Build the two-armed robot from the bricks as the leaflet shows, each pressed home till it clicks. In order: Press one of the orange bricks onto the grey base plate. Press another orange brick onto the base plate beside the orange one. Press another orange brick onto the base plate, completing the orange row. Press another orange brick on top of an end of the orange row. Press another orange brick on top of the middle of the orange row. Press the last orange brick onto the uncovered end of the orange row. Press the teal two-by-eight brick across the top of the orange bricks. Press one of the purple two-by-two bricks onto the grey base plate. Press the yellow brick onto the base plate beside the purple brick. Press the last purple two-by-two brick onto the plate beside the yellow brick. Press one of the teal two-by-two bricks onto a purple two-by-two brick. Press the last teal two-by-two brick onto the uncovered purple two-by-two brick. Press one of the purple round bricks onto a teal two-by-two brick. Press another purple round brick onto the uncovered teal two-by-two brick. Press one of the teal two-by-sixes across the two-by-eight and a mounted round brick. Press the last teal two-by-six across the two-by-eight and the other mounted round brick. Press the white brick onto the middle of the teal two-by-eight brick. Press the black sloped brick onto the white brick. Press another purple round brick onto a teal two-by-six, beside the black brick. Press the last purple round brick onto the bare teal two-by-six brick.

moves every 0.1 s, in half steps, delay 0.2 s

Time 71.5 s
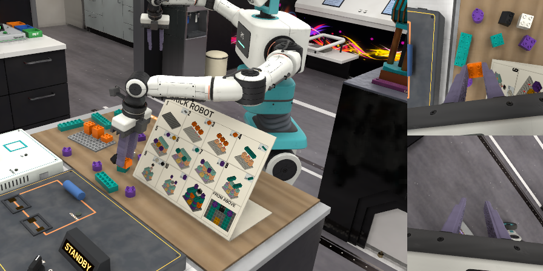C526 R450635754500594534600500500040e516576768 L447664530482598510549500587030e536594517

L455492594500506500500
L459492597501506502500
L462490598501506502500
L465490599498506501500
L465492600498506501500
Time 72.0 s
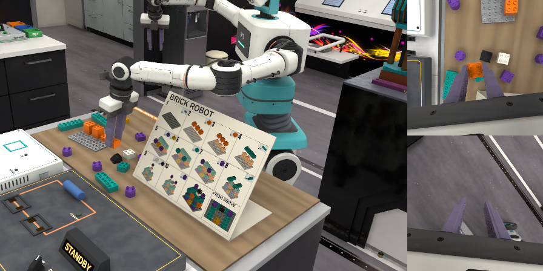C526 R450635754500594534600500500040e516576768 L434661557483598512554500584030e520593528

L468492601501506502500
L467492599501506502500
L466500598500506500500
L468514592500504500500
L477540567501504502500
